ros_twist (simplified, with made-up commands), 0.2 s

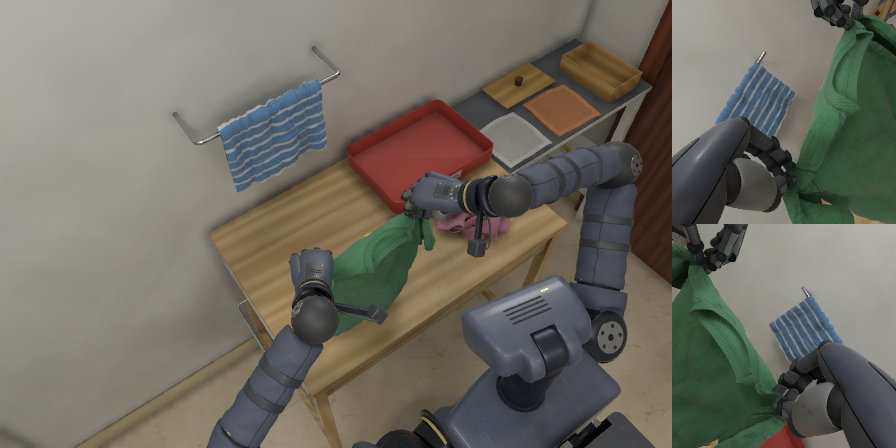R 413 -60 1209, 38 1 -93, 76 57 31, 0, tips 14 45 122, 20 59 125, 3 59 125, -13 53 122, -28 54 109. L 417 179 1190, 37 0 -93, -76 58 -30, 0, tips 17 -45 122, 22 -57 126, 5 -53 125, -13 -49 122, -28 -51 109. Base. Camera -81 372 2099, 52 -26 -81, -54 -84 -8

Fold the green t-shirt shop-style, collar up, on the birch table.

right_twist: {linear: {x: 0.002, y: 0.000, z: -0.001}, angular: {x: 0.00, y: 0.00, z: 0.00}}
right_gripper: {position: 0.000}
right_thumb: {thumb_x: 0.000, thumb_y: 0.000, thumb_z: 0.000}
right_index: {index_x: 0.000, index_y: 0.000, index_z: 0.000}
right_middle: {middle_x: 0.000, middle_y: 0.000, middle_z: 0.000}
right_ring: {ring_x: 0.000, ring_y: 0.000, ring_z: 0.000}
right_little: {little_x: 0.000, little_y: 0.000, little_z: 0.000}
left_twist: {linear: {x: 0.002, y: 0.001, z: -0.001}, angular: {x: 0.00, y: 0.00, z: 0.00}}
left_gripper: {position: 0.000}
left_thumb: {thumb_x: 0.000, thumb_y: 0.000, thumb_z: 0.000}
left_index: {index_x: 0.000, index_y: 0.000, index_z: 0.000}
left_middle: {middle_x: 0.000, middle_y: 0.000, middle_z: 0.000}
left_ring: {ring_x: 0.000, ring_y: 0.000, ring_z: 0.000}
left_little: {little_x: 0.000, little_y: 0.000, little_z: 0.000}
cmd_vel: {linear: {x: -0.084, y: -0.001}, angular: {z: 0.07}}
